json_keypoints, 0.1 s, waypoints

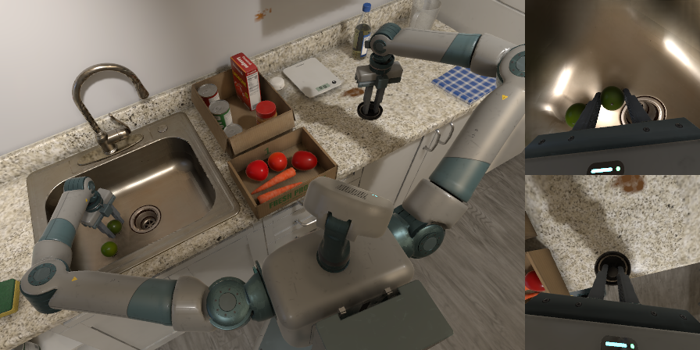R 525 -395 277, 0 0 -100, -26 -97 0, 22. L 591 577 21, 0 0 -100, 79 -61 0, 52. Base. Camera -182 187 1113, 57 -14 -81, -35 -93 -8
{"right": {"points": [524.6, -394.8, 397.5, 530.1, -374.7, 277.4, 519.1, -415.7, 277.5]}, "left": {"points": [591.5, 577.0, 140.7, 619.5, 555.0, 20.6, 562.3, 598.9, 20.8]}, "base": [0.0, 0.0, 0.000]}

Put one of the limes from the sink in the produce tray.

{"right": {"points": [524.3, -395.7, 397.4, 527.3, -385.8, 277.4, 521.9, -405.6, 277.4]}, "left": {"points": [591.3, 575.7, 140.7, 619.5, 554.6, 20.5, 562.4, 597.8, 20.9]}, "base": [0.0, -0.3, 0.000]}
